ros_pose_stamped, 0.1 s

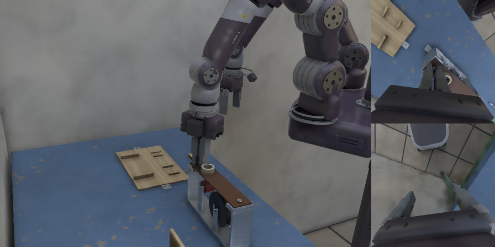R 413 -17 106, 0 0 -100, 0 100 0, 94. L 254 456 128, 0 2 -100, -100 -3 -1, 10. Base. Camera -167 1170 550, 51 -78 -37, -83 -56 3
right_pose: {position: {x: 0.4127, y: -0.0169, z: 0.1061}, orientation: {x: 0.000, y: -1.000, z: 0.001, w: 0.001}}
right_gripper: {position: 0.0940}
left_pose: {position: {x: 0.2537, y: 0.4564, z: 0.1284}, orientation: {x: -0.716, y: 0.698, z: 0.006, w: 0.010}}
left_gripper: {position: 0.0098}
base: {forward: 0.0000, left: 0.0000, turn_left: 0.000}

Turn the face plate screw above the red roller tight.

right_pose: {position: {x: 0.4129, y: -0.0173, z: 0.1060}, orientation: {x: 0.000, y: -1.000, z: 0.001, w: 0.001}}
left_pose: {position: {x: 0.2521, y: 0.4529, z: 0.1243}, orientation: {x: -0.584, y: 0.812, z: 0.005, w: 0.004}}
left_gripper: {position: 0.0000}
base: {forward: 0.0000, left: -0.0002, turn_left: 0.000}
